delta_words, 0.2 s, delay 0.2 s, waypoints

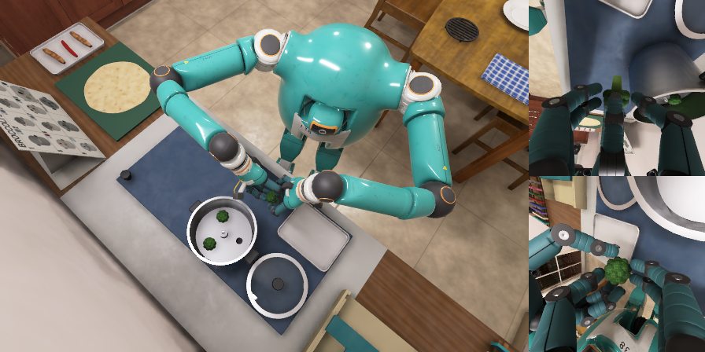R 55 812 288, 55 80 -24, -74 60 31, 34, tips 0 -25 146, 12 27 147, -12 25 146. L 66 812 281, -44 88 18, -38 0 -92, 41, tips 0 29 145, 12 -28 147, -12 -30 147. Base. Camera 1028, 4 92 40, 100 -4 0

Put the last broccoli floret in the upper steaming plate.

R left 1 up 2 ccw 1 close 14t500506498i500493498m500496499 L right 2 up 2 tipaway 0 open 10t500506500i500495500m500496500 B499500500
